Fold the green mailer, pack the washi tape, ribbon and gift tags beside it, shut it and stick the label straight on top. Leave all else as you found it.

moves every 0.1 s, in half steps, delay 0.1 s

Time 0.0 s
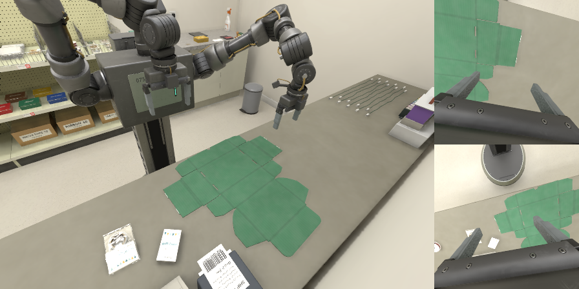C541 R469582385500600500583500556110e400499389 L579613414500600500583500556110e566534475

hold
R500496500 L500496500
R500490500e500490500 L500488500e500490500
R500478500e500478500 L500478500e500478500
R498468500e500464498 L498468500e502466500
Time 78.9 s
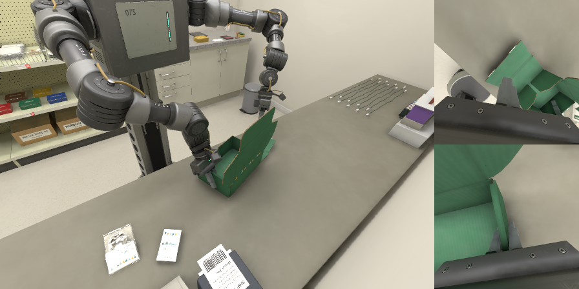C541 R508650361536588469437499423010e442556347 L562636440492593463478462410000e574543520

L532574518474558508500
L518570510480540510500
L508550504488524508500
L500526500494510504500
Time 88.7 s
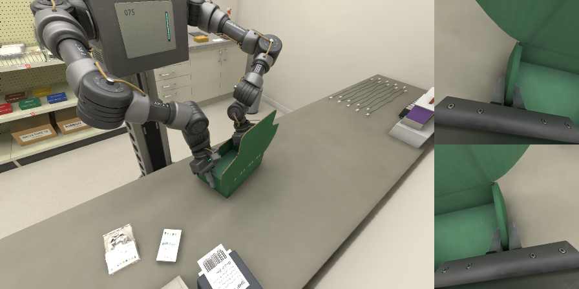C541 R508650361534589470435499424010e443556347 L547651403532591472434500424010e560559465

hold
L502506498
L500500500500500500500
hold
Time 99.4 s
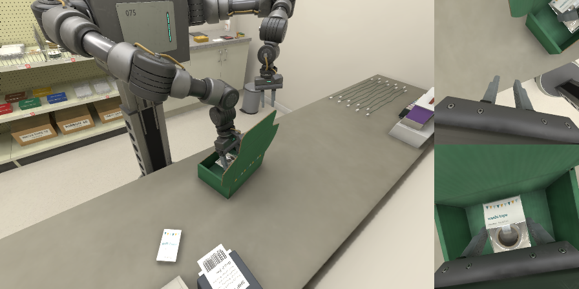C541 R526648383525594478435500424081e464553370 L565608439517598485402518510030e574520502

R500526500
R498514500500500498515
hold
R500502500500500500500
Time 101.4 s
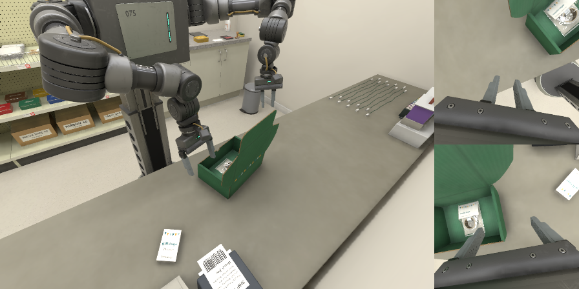C541 R493625362527594477435500424099e436534338 L565608439517598485402518510030e574520502

R399500429e387490449
R399500427e377492457
R399500429
R397498429
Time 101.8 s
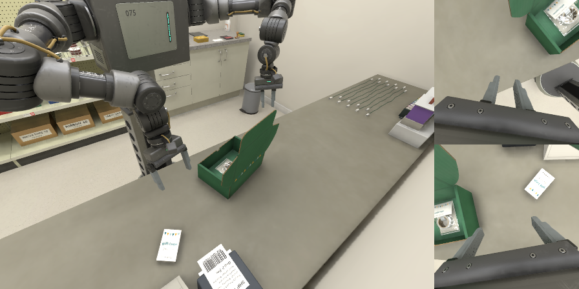C541 R473625347526594477435500424102e412533328 L565608439517598485402518510030e574520502

R397498429
R399500429500500500503
R399500427e364496506
R399500427
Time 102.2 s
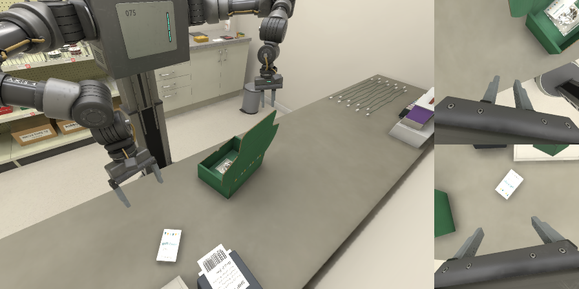C541 R452625332526594477435500424105e383533324 L565608439517598485402518510030e574520502

R401498429
R399500429
R399500429
R399500429500500500503
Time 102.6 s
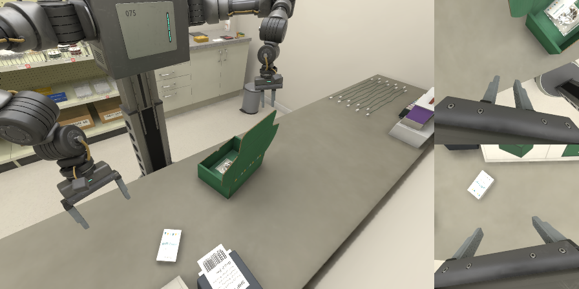C541 R428625315526594477435500424105e351534331 L565608439517598485402518510030e574520502

R399500429
R401500429
R401504425
R405506421
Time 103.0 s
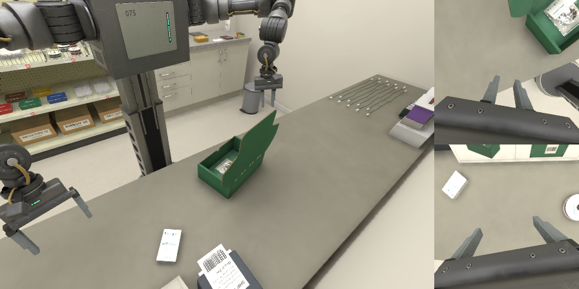C541 R410625302526594478435500424108e339534337 L565608439517598485402518510030e574520502

R409512419e478498512
R411518415e496498502
R419526411498502500500
R425532411
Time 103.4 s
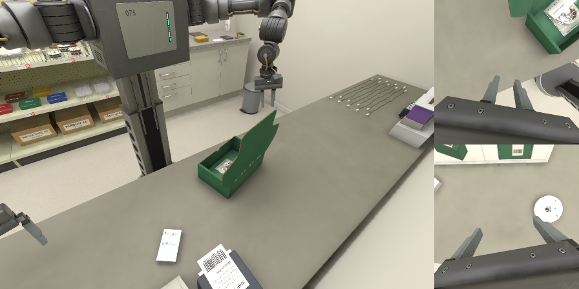C541 R390627285526594478435501424108e334534340 L564608439517598485402518510030e574520502

R433534413
R439534417
R457528439
R474518460
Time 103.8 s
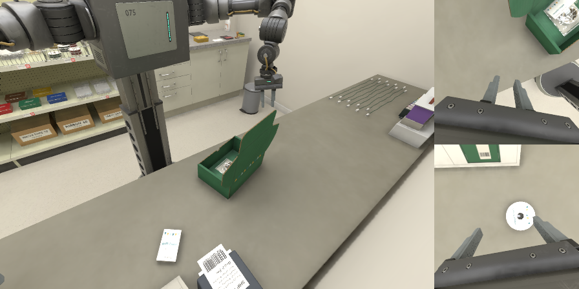C541 R376634267527594478434500425108e342538335 L565608439517598485402518510030e574520502

R490508482
R496502494
hold
hold
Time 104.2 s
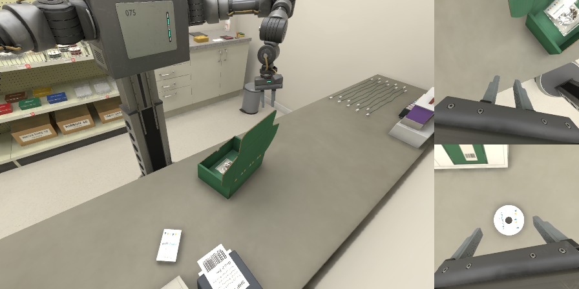C541 R372637261526594477434500425108e347541333 L565608439517598485402518510030e574520502

hold
R502510498
R504524494
R506548490
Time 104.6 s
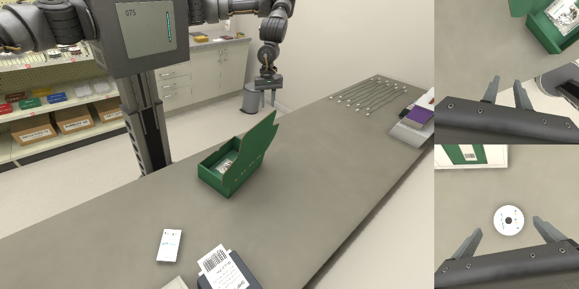C541 R372637261526594477434500425108e348541333 L565608439517598485402518510030e574520502

R506566486
R506566490
R504552496
R502532500
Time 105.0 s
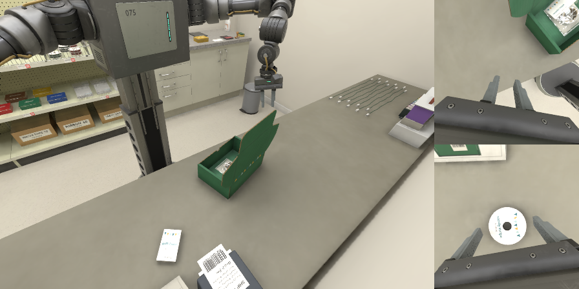C541 R374649259526594477434500425108e356551331 L565608439517598485402518510030e574520502

R500516500500500502476
R500504500
hold
hold
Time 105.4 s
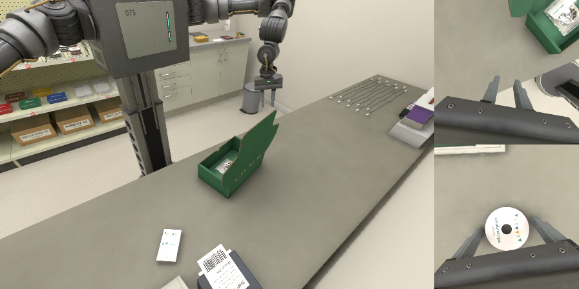C541 R374654259526594478434500425099e360555331 L564608439517598485402518510030e574520502

hold
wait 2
R500496500
R500486500
R494458504
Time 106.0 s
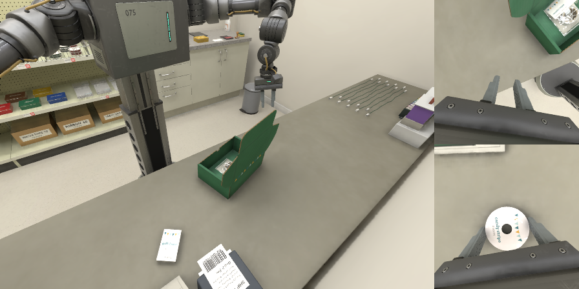C541 R374653258525594477434500425087e359554331 L565608439517598485402518510030e574520502

R492428512
R502408532
R521408554500500498500
R543426575
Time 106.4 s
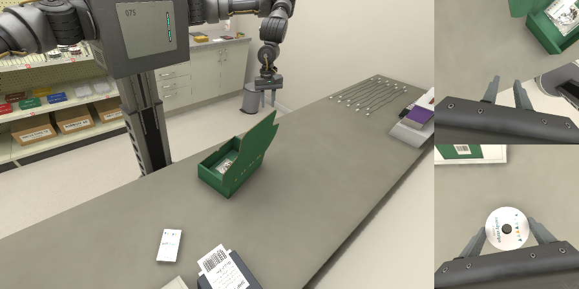C541 R373641261525594477434499425087e349543333 L565608439517598485402518510030e574520502

R561452587
R573466589
R577474589
R583480587e492488504 Le500500502
